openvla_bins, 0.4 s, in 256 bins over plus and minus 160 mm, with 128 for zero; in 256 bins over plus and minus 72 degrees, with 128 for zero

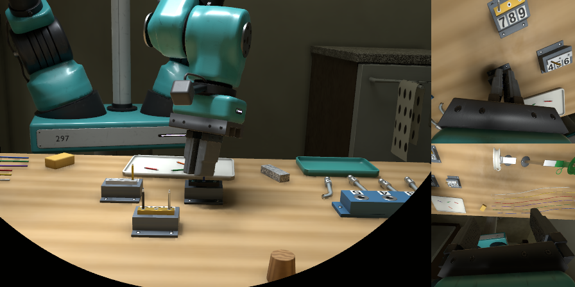R -382 -238 582, -3 97 24, -96 3 -27, 94. L -23 34 664, -16 99 2, -85 -15 50, 8. Camera 1067, 3 -97 -24

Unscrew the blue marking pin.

128 128 128 128 128 128 255 124 127 133 127 186 143 24
